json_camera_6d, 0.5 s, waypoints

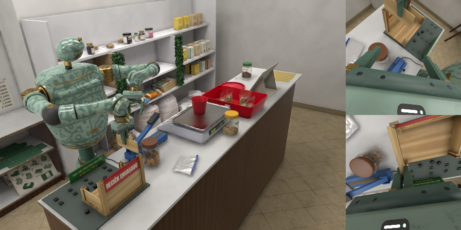R -236 132 1347, 5 89 45, -61 38 -70, 4. L -234 -15 1496, -10 95 -29, -98 -4 19, 110. Base. Camera 942, -5 -90 -44
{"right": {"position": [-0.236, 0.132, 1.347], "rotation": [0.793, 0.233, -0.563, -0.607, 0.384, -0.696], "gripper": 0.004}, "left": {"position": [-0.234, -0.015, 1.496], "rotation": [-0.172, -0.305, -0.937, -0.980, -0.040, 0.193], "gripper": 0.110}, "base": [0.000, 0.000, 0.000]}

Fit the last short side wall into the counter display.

{"right": {"position": [-0.237, 0.139, 1.350], "rotation": [0.793, 0.233, -0.563, -0.607, 0.384, -0.696], "gripper": 0.000}, "left": {"position": [-0.234, -0.015, 1.496], "rotation": [-0.172, -0.305, -0.937, -0.980, -0.040, 0.193], "gripper": 0.110}, "base": [0.000, 0.000, 0.000]}
